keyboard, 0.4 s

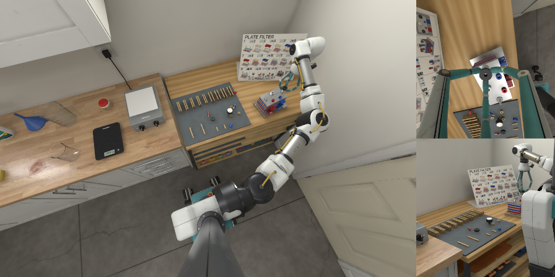R 492 827 667, 0 100 0, -43 0 -90, 25, tips 0 -18 198, 16 10 198, -17 10 199. Base. Camera 973, -1 93 36, 100 1 0

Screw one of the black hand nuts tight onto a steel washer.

> f9 x15 index -1 1 0 middle 0 -1 0
